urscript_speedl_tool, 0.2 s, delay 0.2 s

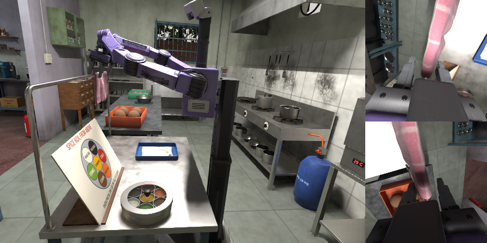R -517 87 1359, -34 94 -3, -93 -34 -11, 45. L -495 87 1163, -32 95 -4, 94 32 11, 45. Base. Camera 573, 2 28 96, 100 -6 0

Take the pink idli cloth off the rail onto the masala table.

speedl(in_tool([0.000, 0.000, 0.000, 0.00, 0.00, 0.00]), a=5) # right
rq_move(132) # right
speedl(in_tool([0.001, -0.002, 0.003, 0.00, 0.00, 0.00]), a=5) # left
rq_move(133) # left
set_base([0.000, 0.000, 0.00])
